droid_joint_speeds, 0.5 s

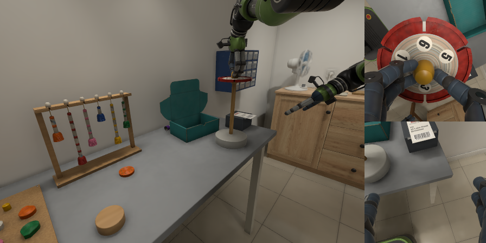R joints 73 -15 97 53 -103 13, 330 -441 168, 70 -13 -70, -19 -98 0, 126, tips 0 -75 146, 12 74 147, -12 74 147. L joints -47 39 64 -6 -63 -170, 549 -270 330, 0 0 -100, 79 -61 0, 18, tips 0 18 145, 12 -18 146, -12 -17 146. Torso joints 824. Base. Camera 171 430 396, 67 -66 -35, -71 -70 -4

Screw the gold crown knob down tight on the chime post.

[0.00, 0.00, 0.00, 0.00, 0.00, 0.00, 0.00, 0.000, 0.000, 0.000, 0.000, 0.000, 0.000, 0.000, 0.000, 0.000, 0.00, 0.00, -0.01, 0.00, 0.00, 0.00, 0.82, 0.000, 0.055, 0.024, 0.000, -0.040, 0.014, 0.000, -0.042, 0.015, 0.000, 0.000, 0.000, 0.000]
